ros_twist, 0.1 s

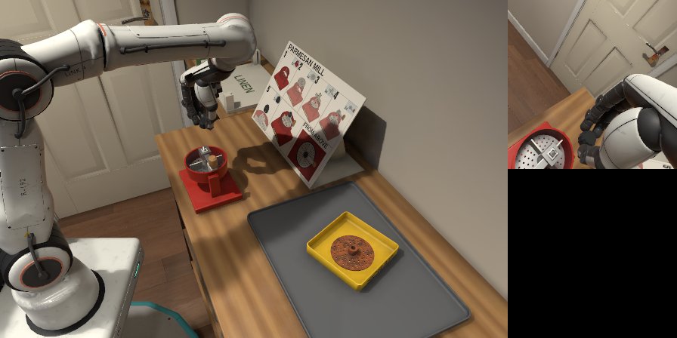R 353 408 215, 0 2 -100, -69 73 1, 20, tips 21 45 176, 34 85 178, 9 86 178, -14 60 80, -31 59 72. Camera 528 -448 786, -4 75 -66, 100 2 -4

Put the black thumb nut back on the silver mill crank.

twist: {linear: {x: -0.010, y: -0.109, z: -0.079}, angular: {x: 0.01, y: 0.06, z: 0.30}}
gripper: {position: 0.005}
thumb: {thumb_x: 0.000, thumb_y: 0.000, thumb_z: 0.000}
index: {index_x: 0.000, index_y: 0.000, index_z: 0.000}
middle: {middle_x: 0.000, middle_y: 0.000, middle_z: 0.000}
ring: {ring_x: 0.000, ring_y: 0.000, ring_z: 0.000}
little: {little_x: 0.000, little_y: 0.000, little_z: 0.000}
